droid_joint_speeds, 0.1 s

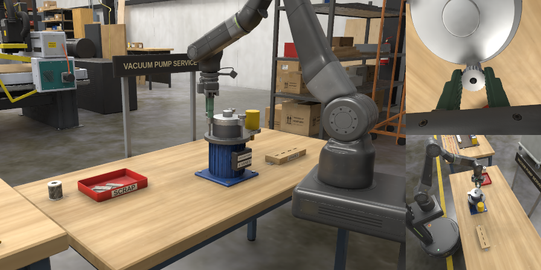R joints 7 38 80 0 62 133, 570 -128 249, 0 0 -100, -65 76 0, 27. Torso joints 474. Base. Camera -97 1036 514, 50 -83 -25, -86 -51 0

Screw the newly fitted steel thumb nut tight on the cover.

[0.00, 0.00, -0.01, 0.00, 0.01, 1.93, 0.83, 0.000, 0.000, 0.000, 0.00]
